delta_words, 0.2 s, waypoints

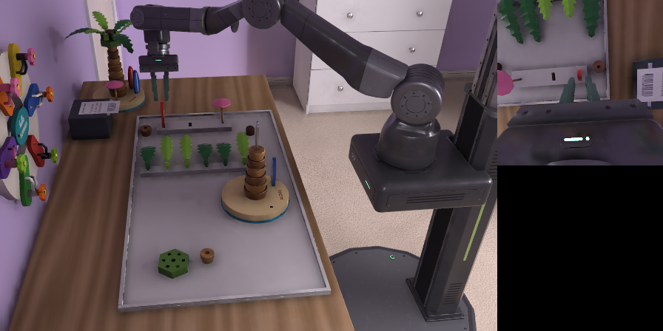R -245 725 1392, 5 93 -37, -99 0 -13, 20. Base. Camera 838, 1 57 82, 100 -2 0

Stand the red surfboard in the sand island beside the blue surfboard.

R right 1 down 10 near 4 B500500500
